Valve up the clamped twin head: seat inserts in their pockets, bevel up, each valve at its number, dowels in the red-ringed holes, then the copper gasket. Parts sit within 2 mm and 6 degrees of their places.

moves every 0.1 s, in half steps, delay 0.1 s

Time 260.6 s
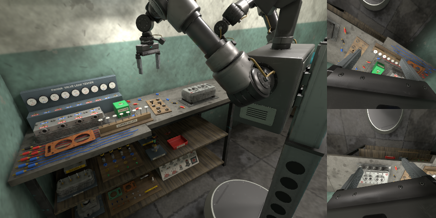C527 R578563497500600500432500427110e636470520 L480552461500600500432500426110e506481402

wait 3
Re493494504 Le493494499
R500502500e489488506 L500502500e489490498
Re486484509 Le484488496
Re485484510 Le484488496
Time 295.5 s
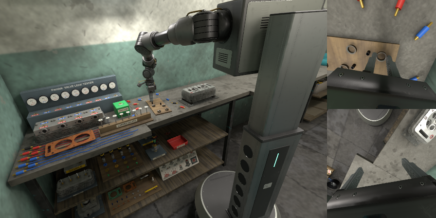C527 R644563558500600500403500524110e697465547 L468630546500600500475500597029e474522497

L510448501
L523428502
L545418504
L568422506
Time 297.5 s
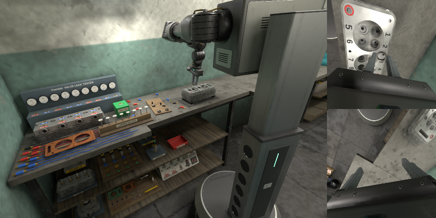C527 R644563558500600500403500524110e697465547 L557606559491598516454482587029e512510523

L581512513504496501500
L556516511
L527518506
L509514503
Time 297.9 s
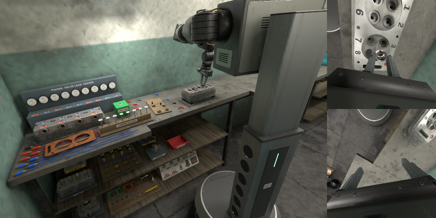C527 R644563558500600500403500524110e697465547 L572608562490598518452479585029e528514527

L499508501
hold
hold
hold
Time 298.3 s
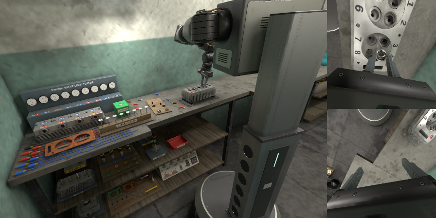C527 R644563558500600500403500524110e697465547 L572610562490598518452479585029e530515527

L500506500
L497512500
L497516500
L497512500
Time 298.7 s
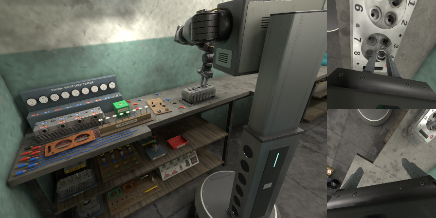C527 R644563558500600500403500524110e697465547 L572611562490598518452479585029e530516527

L499508501
hold
L500500500
hold
hold
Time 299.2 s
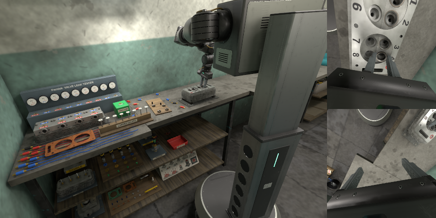C527 R644563558500600500403500524110e697465547 L572613562490598518452479585029e530517527

L500498500500500500510
L500498500499500501504
L501496499
L501490499e501484501
L497484494
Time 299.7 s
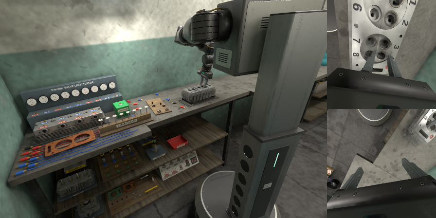C527 R644563558500600500403500524110e697465547 L572612562489598518452480585033e531517527

L491480489
L475480477
L452482463
L429488447499498499500
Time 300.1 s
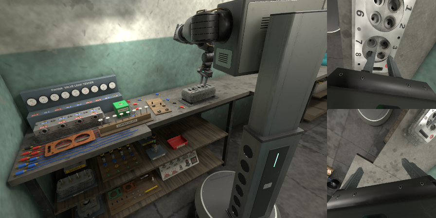C527 R644563558500600500403500524110e697465547 L570609560489598518452479585033e528514527

L415492439493498496500
L409494433490500493500
L408496435491500495500e396490462
L409498433493500496500e398488456
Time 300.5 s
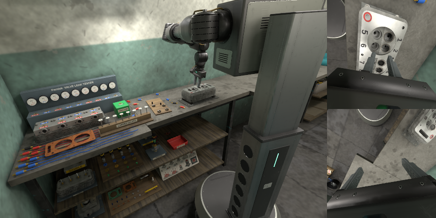C527 R644563558500600500403500524110e697465547 L555607549492599514451483586033e509512522

L409498433491500497500
L408500435491500497500
L408500435493500496500
L408500435493500496500
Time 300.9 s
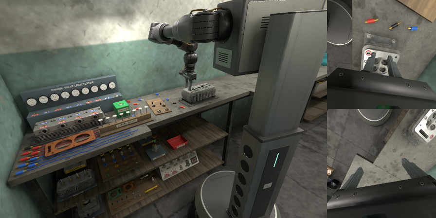C527 R644563558500600500403500524110e697465547 L537607535494599510451489586033e489511512

L409500433493500496500
L409502433491500497500e420492422
L409508433490500496500e425494416
L410522438490500496500e432504414
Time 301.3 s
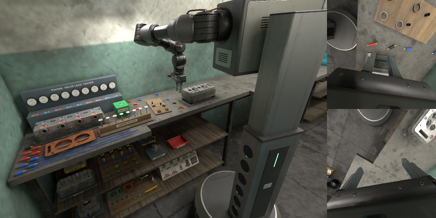C527 R644563558500600500403500524110e697465547 L518607522497600505451494587033e471510496

L415540442493500496500e441520414
L431560451e460534432
L452570466e480542457
L474568481e494538480
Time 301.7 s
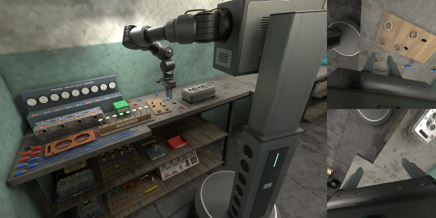C527 R644563558500600500403500524110e697465547 L502614510500600500451500587033e460513480

L490550493
L497528500
L500512500
hold
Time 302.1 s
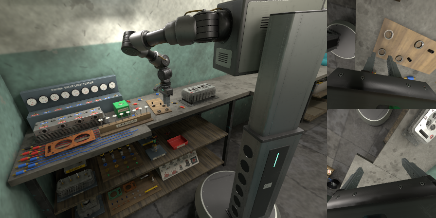C527 R644563558500600500403500524110e697465547 L499625508500600500451500587033e459519478

hold
hold
hold
hold
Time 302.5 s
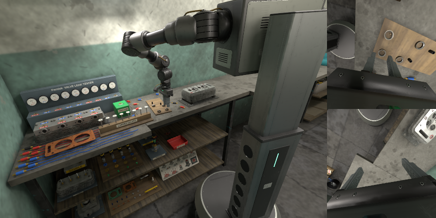C527 R644563558500600500403500524110e697465547 L498625507500600500451500587033e459520477

L501498501
L501498501
hold
hold
L500510500
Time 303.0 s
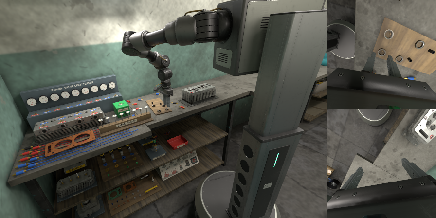C527 R644563558500600500403500524110e697465547 L499625508500600500451500587033e459519478

L500520500
L500530500
L499530501
L497526500
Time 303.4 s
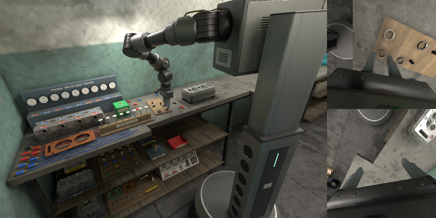C527 R644563558500600500403500524110e697465547 L499629508500600500451500587033e460522478

L499516499
L501508499
hold
hold
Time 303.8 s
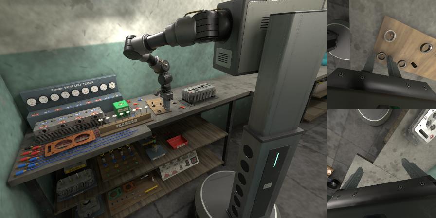C527 R644563558500600500403500524110e697465547 L499632508500600500451500587033e460524478

L500500500499500499487
hold
hold
hold
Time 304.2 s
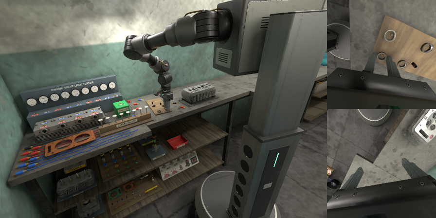C527 R644563558500600500403500524110e697465547 L499632508500600499451501587026e461524479

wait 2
L500498500500500500493
L500490500500500500504
L500480500
L500474500
L503470500
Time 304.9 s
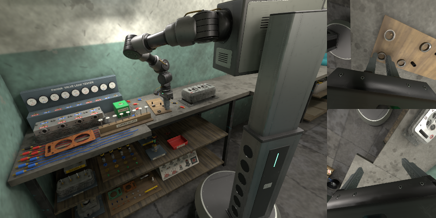C527 R644563558500600500403500524110e697465547 L499630508500600500451500587026e460523478

L513458510
L527444520
L552438535496500499500e528464554
L569442546493500499500e545464575
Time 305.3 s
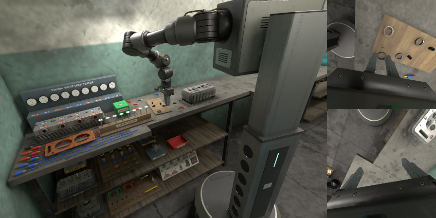C527 R644563558500600500403500524110e697465547 L501622510500600500451500587026e460519480

L582450556490500496500
L588460558489500495500
L589466560490500493500
L589470560491500495500
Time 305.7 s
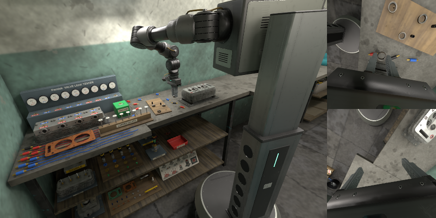C527 R644563558500600500403500524110e697465547 L516612520503600494451507587026e470513495

L589470560491500495500
L589472560491500495500e580484564
L588480558491500495500
L585490553493500496500
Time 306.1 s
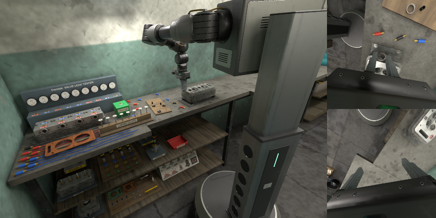C527 R644563558500600500403500524110e697465547 L533606532507599487451514586026e485511509

L566512535496500496500
L542526520
L519528507
L506518500
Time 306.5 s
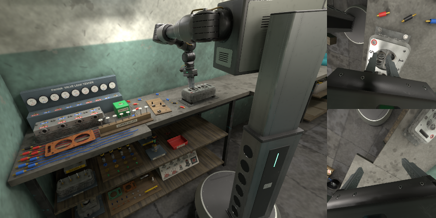C527 R644563558500600500403500524110e697465547 L547607540509598484452519585026e498513517

L500508497
hold
hold
hold
